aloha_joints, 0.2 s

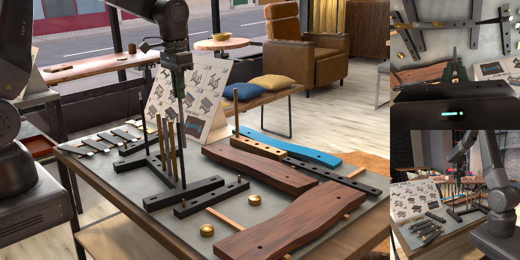R joints 3 31 85 0 64 4, 536 -94 240, 0 0 -100, 13 99 0, 11. Torso joints 492. Base. Camera -71 -1003 532, 55 76 -35, 79 -60 -8
[0.061, 0.537, 1.490, 0.000, 1.110, 0.070, 0.10, 0.492, 0.000, 0.000, 0.000]

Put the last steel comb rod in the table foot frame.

[0.045, 0.448, 1.639, 0.000, 1.050, 0.112, 0.00, 0.492, 0.000, 0.000, 0.000]
